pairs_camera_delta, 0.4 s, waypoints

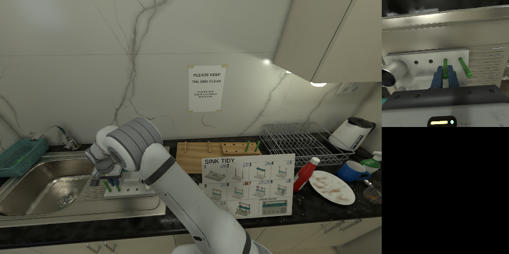R -378 282 729, 0 79 61, -100 4 -6, 11. Base. Camera 1634, 0 -80 -61

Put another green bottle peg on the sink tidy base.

position x=+0 y=+1 z=+1 rotation rx=+0.1 ry=-0.1 rz=+0.1 grip=+12 | base forward=+0 left=+0 turn_left=+0.0
